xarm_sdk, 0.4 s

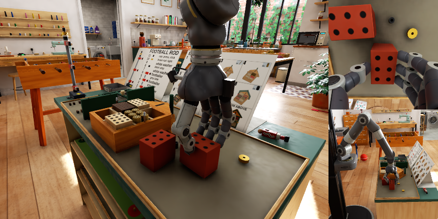R 505 -138 93, 3 0 -100, 99 -11 3, 48, tips 0 -36 175, 30 35 178, 0 35 178, -30 35 178. Camera 186 -328 309, 67 65 -36, 69 -72 0
arm.set_servo_cartesian([505.2, -138.5, 93.2, 178.4, 0.0, 83.6])
arm.set_gripper_position(270)
arm.move_thumb(0.0, -36.3, 175.5)
arm.move_index(30.3, 35.2, 178.0)
arm.move_middle(0.0, 35.3, 178.1)
arm.move_ring(-30.3, 35.4, 178.1)

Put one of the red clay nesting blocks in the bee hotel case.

arm.set_servo_cartesian([505.3, -138.5, 113.7, 178.4, 0.0, 83.7])
arm.set_gripper_position(187)
arm.move_thumb(0.0, -28.0, 173.8)
arm.move_index(30.3, 29.2, 177.0)
arm.move_middle(0.0, 29.3, 177.2)
arm.move_ring(-30.3, 29.4, 177.2)
